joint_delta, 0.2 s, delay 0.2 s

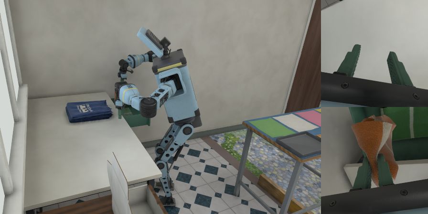R joints 114 71 -103 108 75 -84 15, 463 -440 952, 10 -21 -97, -41 88 -24, 12. L joints 87 70 -66 130 85 -96 48, 368 315 981, 1 0 -100, 17 99 1, 49. Torso joints 460. Base. Camera 147 1921 1769, -3 -91 -40, -100 0 6

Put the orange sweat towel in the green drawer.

R451493489451471561479496 L500501500500500500500500 B500500500
